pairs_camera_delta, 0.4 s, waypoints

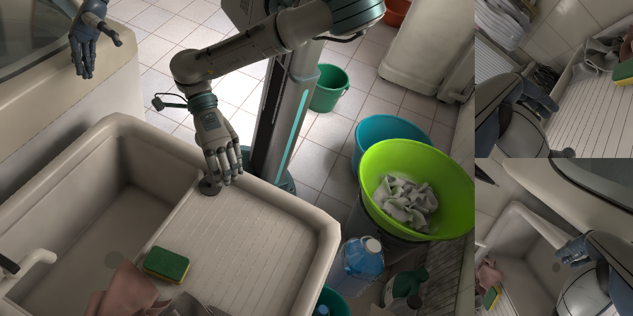R -308 -224 848, 50 85 -16, -80 53 29, 93, tips 15 -10 122, 21 103 119, 4 105 123, -13 105 119, -28 101 98. L -45 33 816, 13 82 56, -37 -49 79, 50, tips 15 -15 122, 21 -80 123, 4 -80 123, -12 -80 120, -28 -82 106. Camera 1566, 11 -62 -78

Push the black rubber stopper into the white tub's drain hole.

R: position x=+0 y=+0 z=+0 | L: position x=-9 y=-33 z=+32 rotation rx=+21.6 ry=+1.7 rz=+1.7 grip=-1 thumb thumb_x=+0 thumb_y=+0 thumb_z=+0 index index_x=+0 index_y=+0 index_z=+0 middle middle_x=+0 middle_y=+0 middle_z=+0 ring ring_x=+0 ring_y=+0 ring_z=+0 little little_x=+0 little_y=+0 little_z=+0
